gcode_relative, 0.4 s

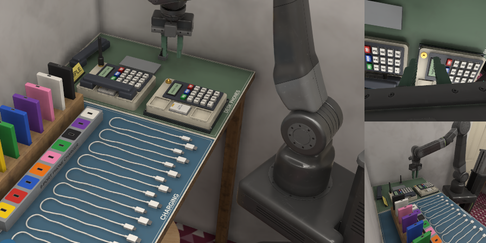R 529 14 124, 2 -2 -100, -81 -59 0, 30. Base. Camera -466 1027 1013, 53 -57 -63, -71 -70 3

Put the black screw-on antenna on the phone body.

G91 G1 X88.4 Y-62.9 Z0.0 A-1.2 B-0.7 C10.4 S29.8
